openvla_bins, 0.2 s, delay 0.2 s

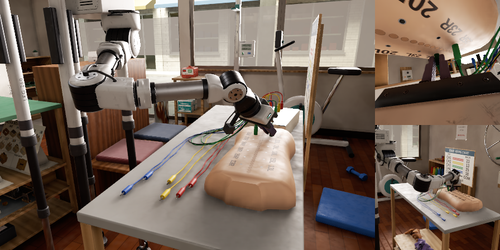R 252 17 830, 62 52 59, -56 -25 79, 10. Base. Camera 1130, -3 -96 -30

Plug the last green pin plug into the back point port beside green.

128 128 128 128 128 128 52 128 128 128
